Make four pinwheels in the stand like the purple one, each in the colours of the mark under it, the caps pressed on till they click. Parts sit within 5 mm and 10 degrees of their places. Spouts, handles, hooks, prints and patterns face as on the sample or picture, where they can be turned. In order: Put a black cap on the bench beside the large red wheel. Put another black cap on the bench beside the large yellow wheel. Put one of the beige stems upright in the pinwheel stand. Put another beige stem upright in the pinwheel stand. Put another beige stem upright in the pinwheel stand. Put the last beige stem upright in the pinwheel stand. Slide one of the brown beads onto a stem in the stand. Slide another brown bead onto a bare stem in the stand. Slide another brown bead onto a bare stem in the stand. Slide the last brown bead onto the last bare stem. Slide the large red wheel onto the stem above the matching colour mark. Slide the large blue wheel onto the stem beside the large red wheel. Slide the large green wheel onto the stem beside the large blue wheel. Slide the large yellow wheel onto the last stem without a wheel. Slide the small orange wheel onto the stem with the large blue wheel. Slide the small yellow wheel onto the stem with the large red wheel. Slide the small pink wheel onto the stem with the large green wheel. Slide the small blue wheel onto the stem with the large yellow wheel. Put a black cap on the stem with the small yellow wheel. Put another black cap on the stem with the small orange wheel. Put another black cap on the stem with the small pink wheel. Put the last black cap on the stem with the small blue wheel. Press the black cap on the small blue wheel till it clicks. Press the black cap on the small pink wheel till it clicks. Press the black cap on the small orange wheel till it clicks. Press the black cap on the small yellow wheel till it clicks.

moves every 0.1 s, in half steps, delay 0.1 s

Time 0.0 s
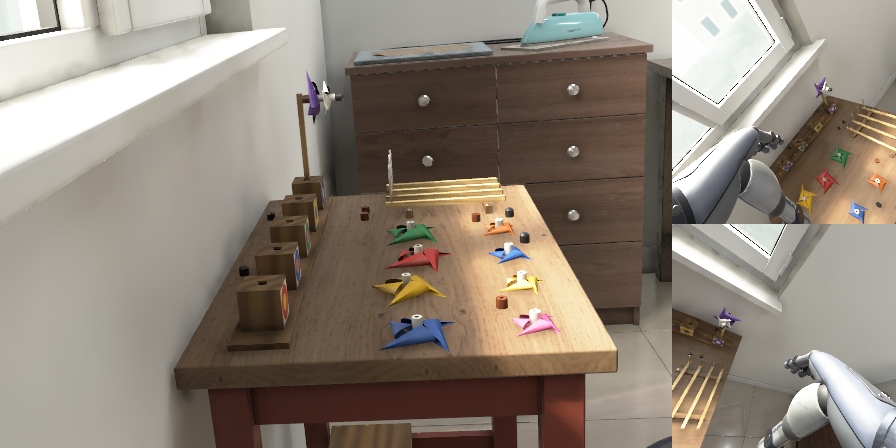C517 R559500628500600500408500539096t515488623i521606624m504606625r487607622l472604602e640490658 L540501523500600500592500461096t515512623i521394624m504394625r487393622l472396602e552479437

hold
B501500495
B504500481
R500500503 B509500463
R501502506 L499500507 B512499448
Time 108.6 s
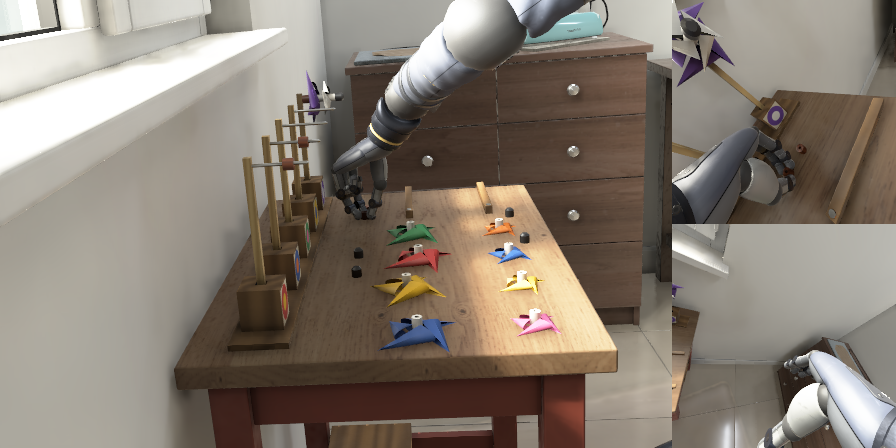C517 R596492651500600500424500565096t515488623i521606624m504606625r487607622l472604602e682483656 L506592579497600499582502443005t515465624i524444625m506444625r490459559l478459554e543516491

L508446478496504536500e494488466
L508450468497506539500
L506454464498506537500
L509460461496506536500
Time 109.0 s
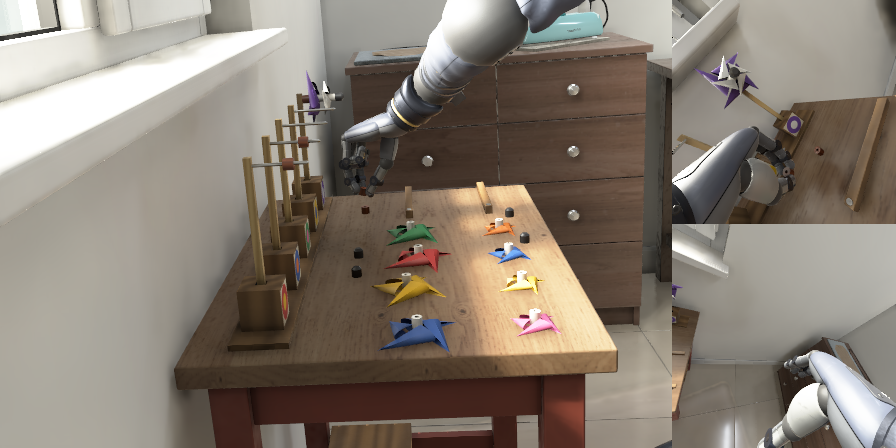C517 R596492651500600500424500565096t515488623i521606624m504606625r487607622l472604602e682483656 L506580575472596498577521440005t515465624i524444625m506444625r490459559l478459553e542514483

L507462460495506537500
L507466457497506539500
L507468457497506539500
L507468454495506537500
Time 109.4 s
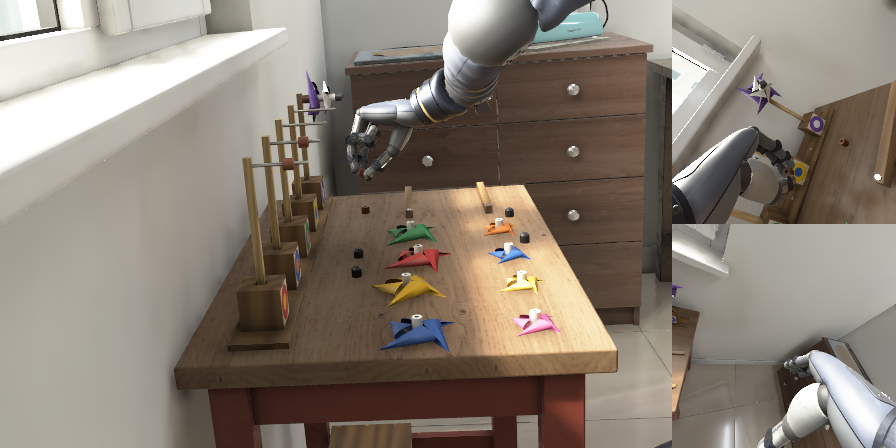C517 R596492651500600500424500565096t515488623i521606624m504606625r487607622l472604602e682483656 L507571566446584498565541436005t515465624i524444625m506444625r490459559l478459553e543514474

L507468454495506537500e504490464
L507470454497506539500e504490467
L505470453497506539500
L504472451495506537500
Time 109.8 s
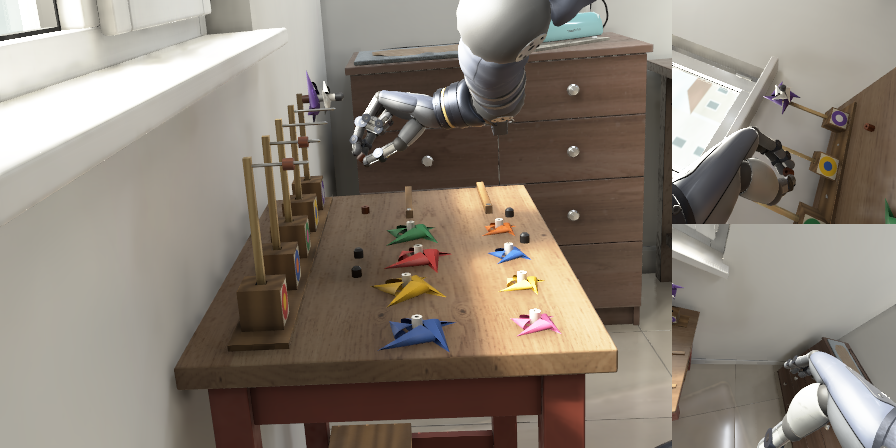C517 R596492651500600500424500565096t515488623i521606624m504606625r487607622l472604602e682483656 L507564557426568499550554432005t515465624i524444625m506444625r490459559l478459553e544512466

L503472453498504537500
L503472456498506537500
L500474456497506539500
L497474456497506539500
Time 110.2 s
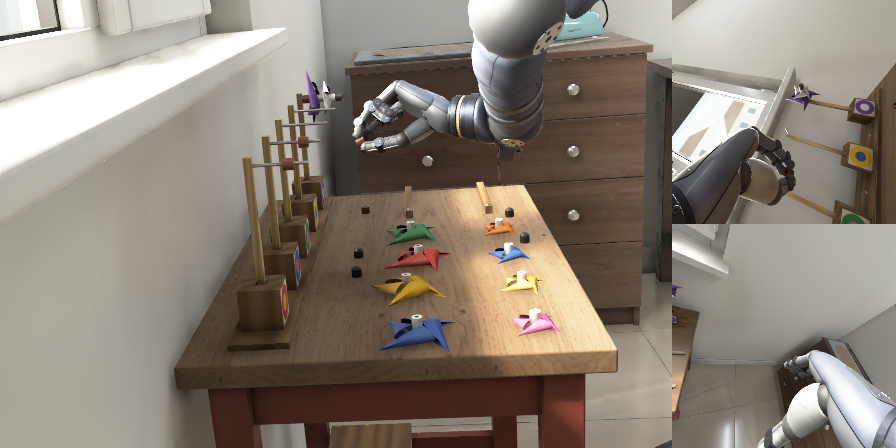C517 R596492651500600500424500565096t515488623i521606624m504606625r487607622l472604602e682483656 L508556546409541502528565429005t515465624i524444625m506444625r490459559l478459553e546510458

L493476458495506537500
L485480464496504536500
L480484473498504534500
L476492485498504524500
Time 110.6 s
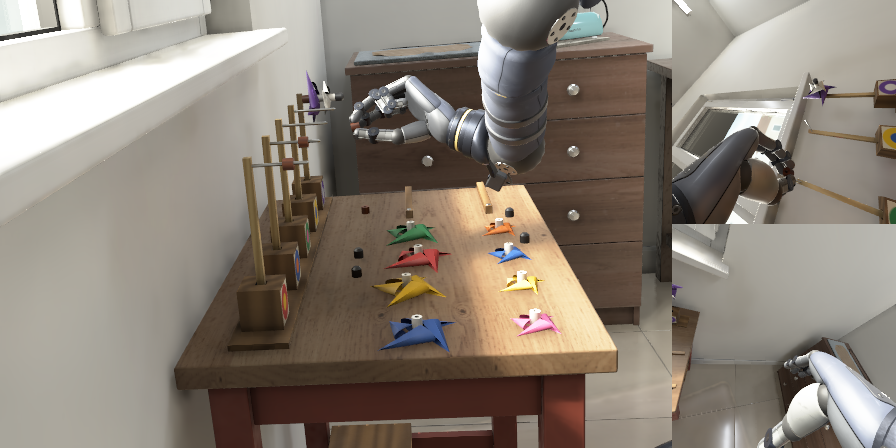C517 R596492651500600500424500565096t515488623i521606624m504606625r487607622l472604602e682483656 L506549537401514505505568427005t515465624i524444625m506444625r490459559l478459553e547508453

L477500497499502514500
L485500503499500507500
hold
hold
